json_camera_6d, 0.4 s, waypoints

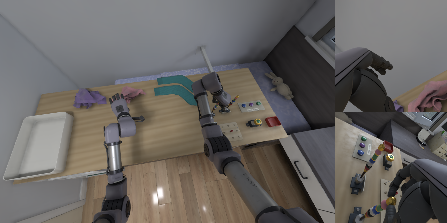R 315 -51 773, 0 43 90, 97 23 -11, 5, tips 14 31 109, 22 58 110, 5 45 63, -12 42 56, -28 40 51. L -262 -41 745, -30 -9 95, 31 93 18, 96, tips 15 12 123, 26 -105 124, 5 -106 125, -16 -106 122, -40 -102 103. Base. Camera 1673, 0 -43 -90
{"right": {"position": [0.315, -0.051, 0.773], "rotation": [0.258, -0.871, 0.418, 0.966, 0.233, -0.111], "gripper": 0.005, "thumb": [0.014, 0.031, 0.109], "index": [0.022, 0.058, 0.110], "middle": [0.005, 0.045, 0.063], "ring": [-0.012, 0.042, 0.056], "little": [-0.028, 0.040, 0.051]}, "left": {"position": [-0.262, -0.041, 0.745], "rotation": [0.902, -0.349, 0.253, 0.309, 0.933, 0.184], "gripper": 0.096, "thumb": [0.015, 0.012, 0.123], "index": [0.026, -0.105, 0.124], "middle": [0.005, -0.106, 0.125], "ring": [-0.016, -0.106, 0.122], "little": [-0.040, -0.102, 0.103]}, "base": [0.000, 0.000, 0.000]}

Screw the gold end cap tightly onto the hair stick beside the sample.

{"right": {"position": [0.316, -0.052, 0.774], "rotation": [-0.501, -0.781, 0.373, 0.865, -0.450, 0.221], "gripper": 0.011, "thumb": [0.015, 0.027, 0.108], "index": [0.022, 0.062, 0.110], "middle": [0.005, 0.045, 0.063], "ring": [-0.012, 0.042, 0.056], "little": [-0.027, 0.040, 0.051]}, "left": {"position": [-0.262, -0.041, 0.745], "rotation": [0.902, -0.349, 0.254, 0.309, 0.933, 0.184], "gripper": 0.096, "thumb": [0.015, 0.012, 0.123], "index": [0.026, -0.105, 0.124], "middle": [0.005, -0.106, 0.125], "ring": [-0.016, -0.106, 0.122], "little": [-0.040, -0.102, 0.103]}, "base": [0.000, 0.000, 0.000]}
